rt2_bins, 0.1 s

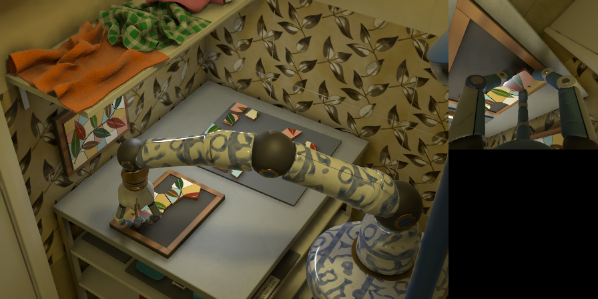R 631 236 48, 15 -10 -98, 97 21 13, 39, tips 0 -28 146, 23 13 146, -24 13 147. Base. Camera -162 1028 1206, 42 -63 -65, -84 -55 -1

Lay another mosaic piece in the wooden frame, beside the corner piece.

0 127 128 124 128 128 128 212 128 128 128 128 128 128 128 128 128 128 128 128
